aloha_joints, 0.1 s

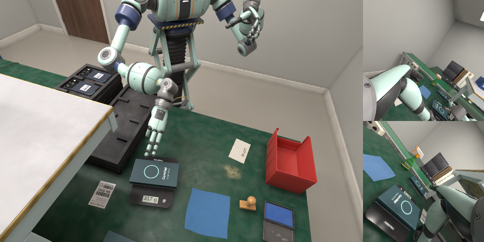R joints 51 41 -55 86 9 -87 62, 653 -391 156, 2 -36 -93, 83 -52 22, 96, tips 16 1 113, 27 144 96, 4 153 102, -10 40 66. L joints 40 22 -14 137 46 -89 89, 486 62 459, 17 -88 -44, -98 -19 0, 96, tips 15 12 123, 21 -106 124, 4 -106 125, -13 -107 122. Torso joints 448. Camera 1102 -531 789, -58 34 -74, 44 89 6
[0.706, 0.382, -0.237, 2.397, 0.806, -1.555, 1.546, 1.00, 0.015, 0.012, 0.123, 0.021, -0.106, 0.124, 0.004, -0.106, 0.125, -0.013, -0.107, 0.122, 0.886, 0.719, -0.953, 1.504, 0.159, -1.527, 1.084, 1.00, 0.016, 0.001, 0.113, 0.027, 0.144, 0.096, 0.004, 0.153, 0.102, -0.010, 0.040, 0.066, 0.448]

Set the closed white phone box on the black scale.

[0.707, 0.382, -0.237, 2.396, 0.805, -1.555, 1.546, 1.00, 0.015, 0.012, 0.123, 0.021, -0.106, 0.124, 0.004, -0.106, 0.125, -0.013, -0.107, 0.122, 0.880, 0.735, -0.945, 1.552, 0.170, -1.566, 1.083, 1.00, 0.016, 0.001, 0.113, 0.027, 0.146, 0.093, 0.004, 0.153, 0.102, -0.010, 0.040, 0.066, 0.448]
